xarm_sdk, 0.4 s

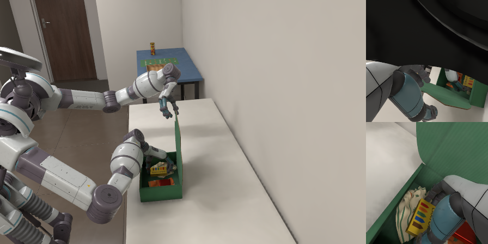R 677 60 31, 0 0 -100, 100 -4 0, 85, tips 22 1 154, 34 107 155, 9 107 154. L 778 190 306, 28 -45 -85, 62 76 -20, 60, tips 22 -18 153, 33 -98 155, 9 -99 154. Base. Camera 636 -1301 1041, 12 88 -47, 99 -15 -3
right.set_servo_cartesian([677.2, 60.3, 31.5, 180.0, -0.1, 87.6])
right.set_gripper_position(607)
right.move_thumb(21.5, 1.3, 153.8)
right.move_index(33.6, 106.6, 154.6)
right.move_middle(8.9, 106.6, 154.3)
left.set_servo_cartesian([778.0, 190.0, 305.6, -166.6, 29.2, 147.7])
left.set_gripper_position(430)
left.move_thumb(21.6, -17.7, 153.4)
left.move_index(33.3, -98.2, 154.8)
left.move_middle(8.8, -98.5, 154.4)
base.move(0.0, 0.0, 0.0)

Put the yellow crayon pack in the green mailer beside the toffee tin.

right.set_servo_cartesian([676.7, 47.3, 29.4, 180.0, -0.1, 87.6])
right.set_gripper_position(507)
right.move_thumb(21.5, 2.3, 153.8)
right.move_index(33.6, 105.6, 154.6)
right.move_middle(8.9, 105.6, 154.3)
left.set_servo_cartesian([778.0, 189.8, 305.4, -166.6, 29.2, 147.7])
left.set_gripper_position(429)
left.move_thumb(21.7, -17.5, 153.4)
left.move_index(33.3, -97.8, 154.8)
left.move_middle(8.8, -98.8, 154.4)
base.move(-0.1, 0.1, 0.0)
